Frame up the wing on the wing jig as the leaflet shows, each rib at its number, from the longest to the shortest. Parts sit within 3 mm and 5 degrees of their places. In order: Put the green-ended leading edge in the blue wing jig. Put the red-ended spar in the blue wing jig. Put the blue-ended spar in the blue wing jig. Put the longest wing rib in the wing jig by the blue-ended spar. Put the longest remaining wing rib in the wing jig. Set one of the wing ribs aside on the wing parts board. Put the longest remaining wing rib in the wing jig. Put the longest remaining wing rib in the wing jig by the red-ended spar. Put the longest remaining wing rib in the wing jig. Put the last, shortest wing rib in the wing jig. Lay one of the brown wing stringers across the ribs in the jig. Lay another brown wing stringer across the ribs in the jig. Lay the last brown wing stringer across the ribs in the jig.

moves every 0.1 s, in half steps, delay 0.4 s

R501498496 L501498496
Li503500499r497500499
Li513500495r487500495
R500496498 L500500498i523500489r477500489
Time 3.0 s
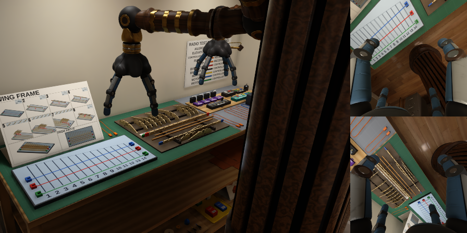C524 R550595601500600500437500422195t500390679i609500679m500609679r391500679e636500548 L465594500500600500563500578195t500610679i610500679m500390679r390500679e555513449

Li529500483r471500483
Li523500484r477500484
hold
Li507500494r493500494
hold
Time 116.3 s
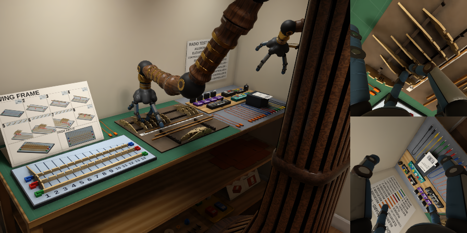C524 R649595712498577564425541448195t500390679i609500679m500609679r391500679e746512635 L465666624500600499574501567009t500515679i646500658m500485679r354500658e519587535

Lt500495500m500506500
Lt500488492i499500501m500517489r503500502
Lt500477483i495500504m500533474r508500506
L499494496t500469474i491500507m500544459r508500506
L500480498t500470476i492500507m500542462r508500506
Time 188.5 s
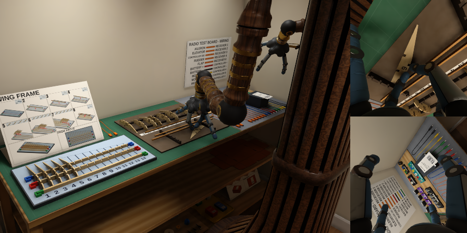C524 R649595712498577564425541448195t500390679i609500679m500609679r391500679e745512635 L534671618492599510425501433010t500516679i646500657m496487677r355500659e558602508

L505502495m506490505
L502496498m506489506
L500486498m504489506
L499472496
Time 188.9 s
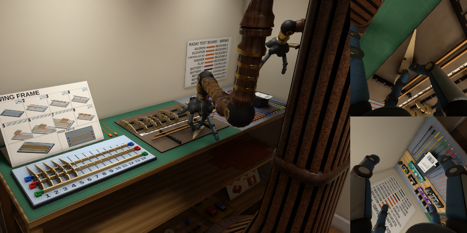C524 R649595712498577564425541448195t500390679i609500679m500609679r391500679e745512635 L535670615492599510425501433009t500517679i646500657m498488677r355500659e563602506

L501460494495500497500m499499500
L502456491490500492500m497505497
L498462490487502488500m497506496e418494520
L498470490487504488500
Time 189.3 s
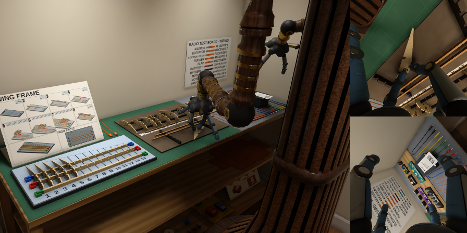C524 R649595712498577564425541448195t500390679i609500679m500609679r391500679e745512635 L536668615492599509425501434019t500517679i646500657m504478682r355500659e563602506

L496482493m499503499
L501490496
L501496496500500498500
hold
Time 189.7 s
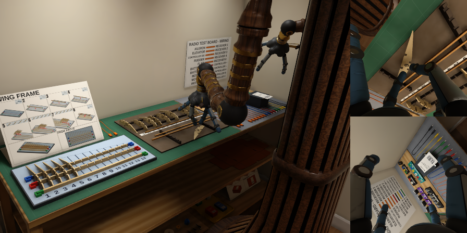C524 R649595712498577564425541448195t500390679i609500679m500609679r391500679e745512635 L536660614498600502425500434015t500517679i646500657m501482679r355500659e550601510

hold
hold
L488498490t500501500m500498500
L473496481
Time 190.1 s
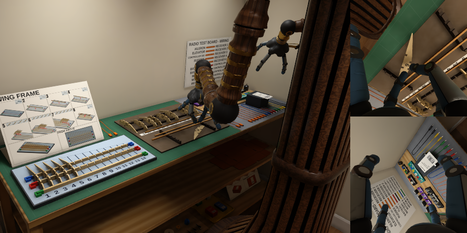C524 R649595712498577564425541448195t500390679i609500679m500609679r391500679e745512635 L536658613500600500424500435013t500516679i646500657m500484679r355500659e549601510

L456492469
L440490458500502500500
L417488449500508500500
L401484440500514502500
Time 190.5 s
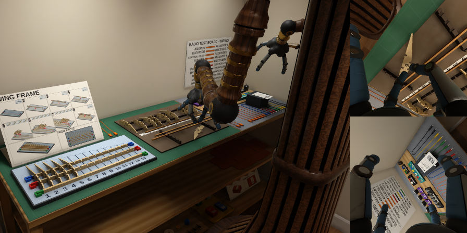C524 R649595712498577564425541448195t500390679i609500679m500609679r391500679e745512635 L534658612500600500424500435014t500517679i646500657m500483679r355500659e550601509

L391484432498522502500
L388484428498530500500
L386482427498536500500
L384482427498538502500
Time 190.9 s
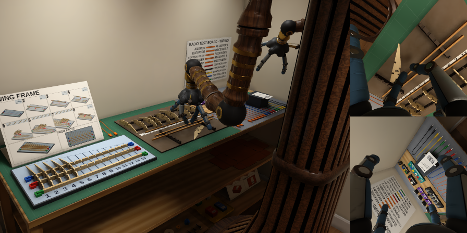C524 R649595712498577564425541448195t500390679i609500679m500609679r391500679e745512635 L519656603501600501421501438016t500517679i646500657m500482679r355500659e557602507

L386482429500540502500
L386482429500540500500
L386482429498538500500e428492479
L384482429498536502500e423488474
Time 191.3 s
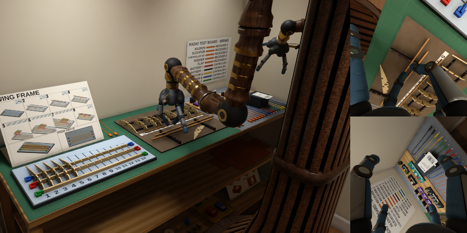C524 R649595712498577564425541448195t500390679i609500679m500609679r391500679e745512635 L494652588501600500409501459016t500517679i646500657m500482679r355500659e553602505

L386484427500532502500e424486472
L390484430500526500500
L400484436500516500500
L412484446500508502500
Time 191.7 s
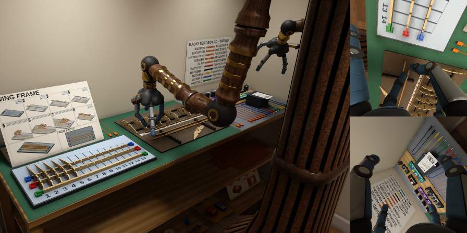C524 R649595712498577564425541448195t500390679i609500679m500609679r391500679e745512635 L469648572501600500401501488016t500517679i646500657m500482679r355500659e539600501

L433488457
L452492470
L471496482
L485496489
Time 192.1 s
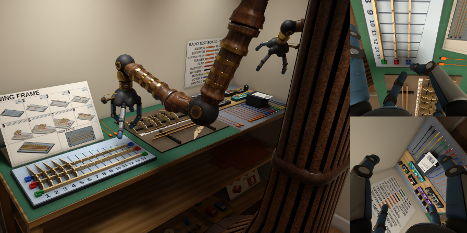C524 R649595712498577564425541448195t500390679i609500679m500609679r391500679e745512635 L445645558501600500400501505016t500517679i646500657m500482679r355500659e524596495

hold
hold
hold
hold
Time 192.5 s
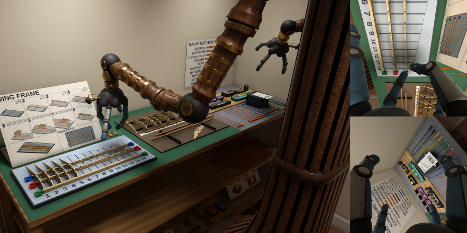C524 R649595712498577564425541448195t500390679i609500679m500609679r391500679e746512635 L436644553501600500400501506016t500517679i646500657m500482679r355500659e519594493

hold
hold
L502500498
hold
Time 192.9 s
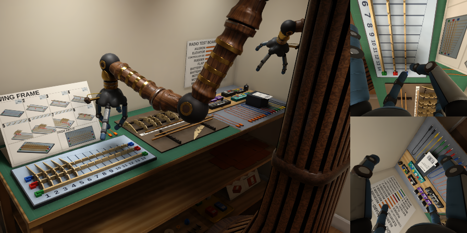C524 R649595712498577564425541448195t500390679i609500679m500609679r391500679e745512635 L436644553500600500400500505016t500517679i646500657m500482679r355500659e519594493

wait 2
Ri502500499r498500499
Ri512500495r488500495
Ri521500490r479500490
Ri529500484r471500484
Ri521500487r479500487
Ri516500488r484500488
hold
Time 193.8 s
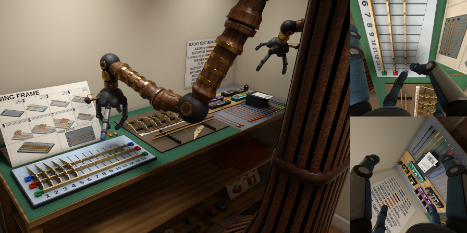C524 R649595712498577564425541448195t500390679i620500675m500609679r380500675e745512635 L436644553500600500400500505016t500517679i646500657m500482679r355500659e519594494

hold
hold
Ri501500499r499500499
R498498498i501500499r499500499
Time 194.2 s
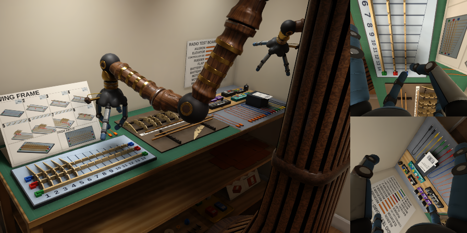C524 R649595712498577564425541448195t500390679i643500660m500609679r357500660e745512635 L436644553500600500400500505016t500517679i646500657m500482679r355500659e519594493

R496496499500502502500
R492496500501502504500
R488496501501504504500
R484494503501504506500
R480494504501504506500
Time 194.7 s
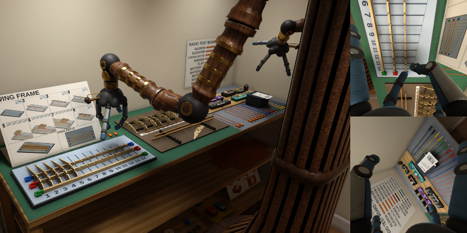C524 R649595712498577564425541448195t500390679i646500658m500609679r354500658e745512635 L436644553500600500400500505016t500517679i646500657m500482679r355500659e519594493

R477494505502506508500e483514518
R473494506502508510500e482516520
R471492506502508510500
R467492507500510510500
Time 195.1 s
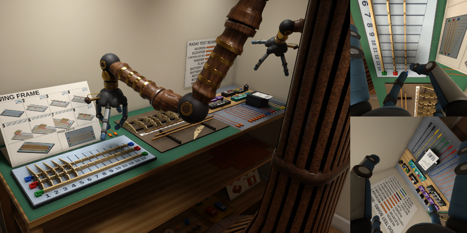C524 R646594713497576565422538451195t500390679i646500657m500609679r354500657e744515636 L436644553500600500400500505016t500517679i646500657m500482679r355500659e519594493

R465492508501510512500
R462492506501510514500e475528518
R459490507501512516500e472526523
R454490506500514516500e468532523
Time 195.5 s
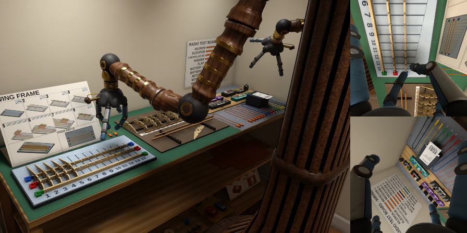C524 R639593715495575566417533456195t500390679i646500657m500609679r354500657e740520640 L436644553500600500400500505016t500517679i646500657m500482679r355500659e519594494

R454492506500514516500e466536522
R452490504500516518500e464538522
R449492503498516521500e462540521
R447490503498518521500e460540521
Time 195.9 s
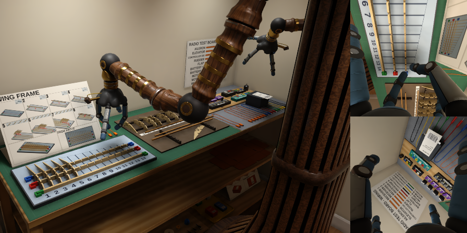C524 R631592717493575566410523464195t500390679i646500657m500609679r354500657e734526644 L436644553500600500400500505016t500517679i646500657m500482679r355500659e519594494

R447492501496518521500e455542520
R444492498496520521500e453544519
R444494496495520524500e448546516
R443496494493522524500e448548514
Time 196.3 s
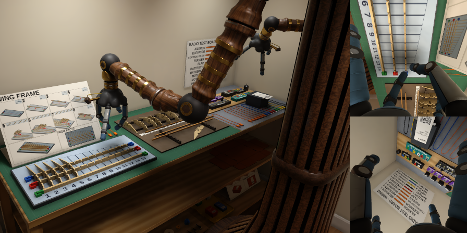C524 R619590719490575566403509475195t500390679i646500657m500609679r354500657e726535648 L436644553500600500400500505016t500517679i646500657m500482679r355500659e519594494

R443496492493524524500e444548514
R442498488493524524500e441548511
R443500484491524524500e440548507
R442502480487526525500e439548503
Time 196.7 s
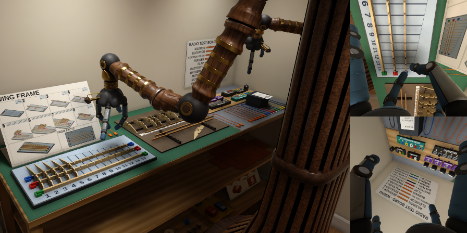C524 R607589719487576564401491491195t500390679i646500657m500609679r354500657e716545651 L436644553500600500400500505016t500517679i646500657m500482679r355500659e519594494

R444506478487528525500e435548502
R445510475485528524500
R446512471483528524500
R448514468482530522500
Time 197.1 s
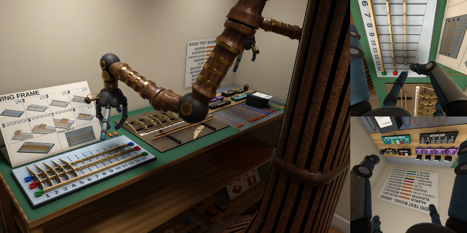C524 R594590717485578561405473512195t500390679i646500657m500609679r354500657e703555653 L436644553500600500400500505016t500517679i646500657m500482679r355500659e519594493

R450518468482532520500
R452524470480534519500
R456532475479536517500
R459542480479538515500e427542473
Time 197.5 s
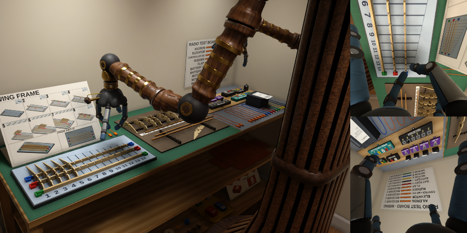C524 R582592711483583554417459537195t500390679i646500657m500609679r354500657e689567651 L436644553500600500400500505016t500517679i646500657m500482679r355500659e519594493

R466554487478540511500e427544467
R473566490479540507500e429540466
R479574488479538505500e435536465
R484578481480536500500e438532462
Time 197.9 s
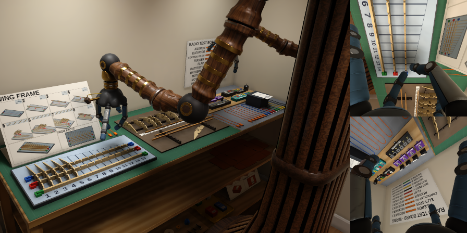C524 R571599705485588544437457564195t500390679i646500657m500609679r354500657e673576646 L436644552500600500400500505016t500517679i646500657m500482679r355500659e519594493

R481574469481530498500e440528462
R477562460485522497500e445522465
R468542458489512498500e450518470
R460520456494500499500e454514475
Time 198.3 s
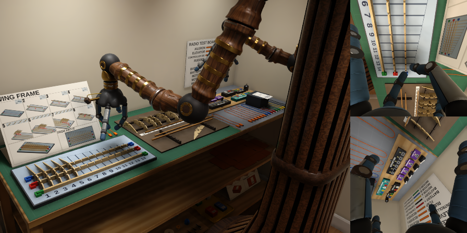C524 R565615702492595531462468587195t500390679i646500657m500609679r354500657e658585638 L436644552500600500400500505016t500517679i646500657m500482679r355500659e519594493

R453504455496490501500e456510479
R449494456498486502500e459508480
R449492454499484504500e461506480
R450492452500484502500e462506478
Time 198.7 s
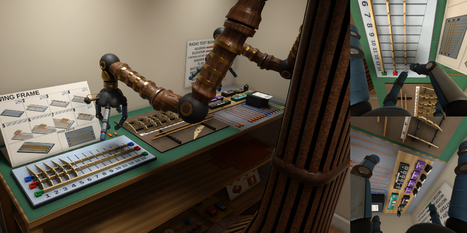C524 R559627693498598521474479594195t500390679i646500657m500609679r354500657e647589630 L436644552500600500400500505016t500517679i646500657m500482679r355500659e519594493

R454492451500484502500e464506477
R458494450498484502500e466506477
R463496451498484502500e470506474
R466498450498484500500e472506473
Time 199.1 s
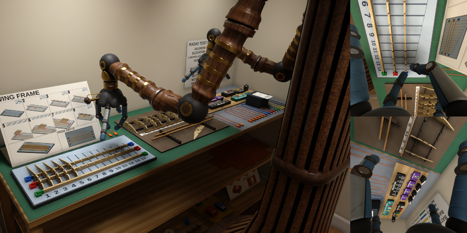C524 R548626683494598519465481592195t500390679i646500657m500609679r354500657e639591625 L436644552500600500400500505016t500517679i646500657m500482679r355500659e519594493

R468500448500484500500e474506473
R472502447500486500500e476506473
R476502448498486500500e477506472
R479502449498486500500e479504472
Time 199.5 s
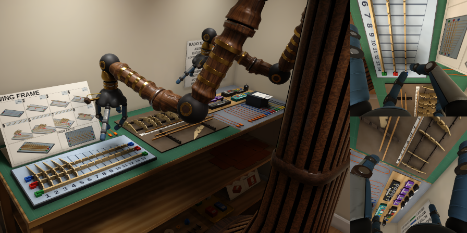C524 R538625672491598517454481587195t500390679i646500657m500609679r354500657e632593619 L436644552500600500400500505016t500517679i646500657m500482679r355500659e519594493

R481504449498486498500e481504471
R484506448498486498500e484504473
R487508450498486498500e488506474
R491508451500486498500e490506474
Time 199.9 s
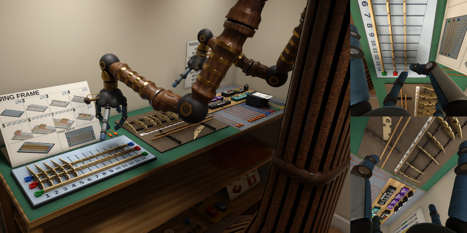C524 R531626661490598515444482581195t500390679i646500657m500609679r354500657e628594612 L436644552500600500400500505016t500517679i646500657m500482679r355500659e519594493

R494508452500486498500e492506473
R496508454500486498500e492504473
R498510453497488497500e492504475
R501510457497488497500e495504477
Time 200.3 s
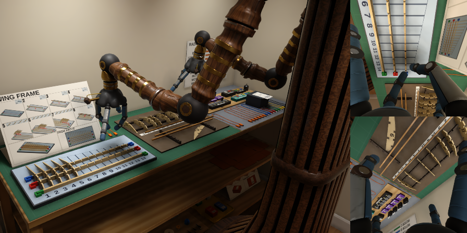C524 R527628649490599512435484575195t500390679i646500657m500609679r354500657e625596605 L436644552500600500400500505016t500517679i646500657m500482679r355500659e519594493

R501510459499488496500e497504478
R504510460499488496500e499502478
R506512462499488496500e500504480
R506512464499490496500e502504481
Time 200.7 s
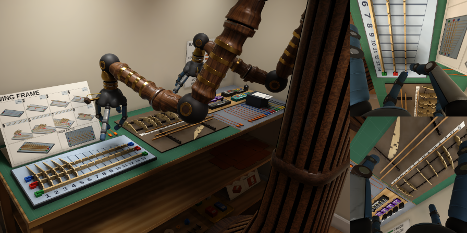C524 R526630639491599510428487568195t500390679i646500657m500609679r354500657e625597599 L436644552500600500400500505016t500517679i646500657m500482679r355500659e519594493

R509512465499490496500e502504481
R509510465499490496500e502502481 L502498500
R512510469499490496500e502502483
R512510471499490496500e503502485
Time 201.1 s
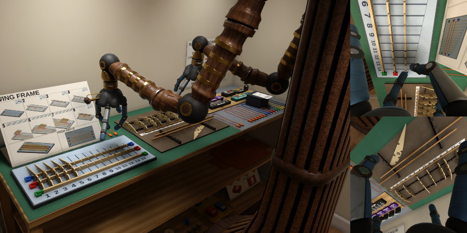C524 R527633630493599509421489561195t500390679i646500657m500609679r354500657e625598594 L436644552500600500400500505016t500517679i646500657m500482679r355500659e519594493

R512510473501490496500e503502487
R511510475501492496500e503502487
R511510477499492496500e504502489
R512508479500492498500e504502489
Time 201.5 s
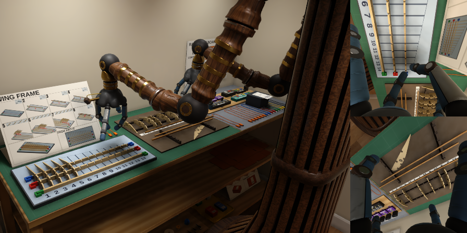C524 R528635623496600508417492555195t500390679i646500657m500609679r354500657e627599589 L436644552500600500400500505016t500517679i646500657m500482679r355500659e519594493

R512508481500492498500
R514508481501492496500
R513508483501494496500
R511506485500494498500
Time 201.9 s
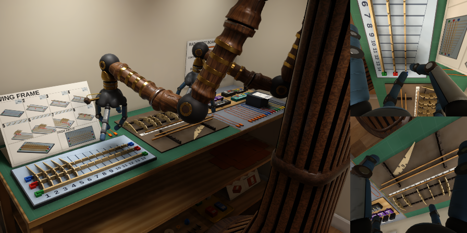C524 R530638617498600508413495549195t500390679i646500657m500609679r354500657e628599586 L436644552500600500400500505016t500517679i646500657m500482679r355500659e519594493

R512506487500494498500
R512504487500494498500
R510504488502496498500e500500490
R510504490502496498500e498500490
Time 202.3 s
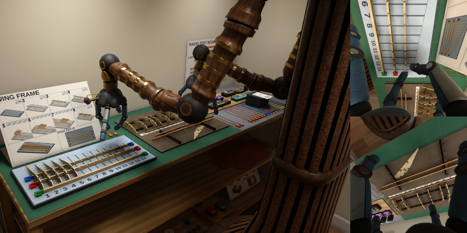C524 R533640614500600508410497544195t500390679i646500657m500609679r354500657e630600585 L436644552500600500400500505016t500517679i646500657m500482679r355500659e519594493

R510504490500496498500e499500494
R509504494500498498500
R507504494500498498500
R507502496500498498500
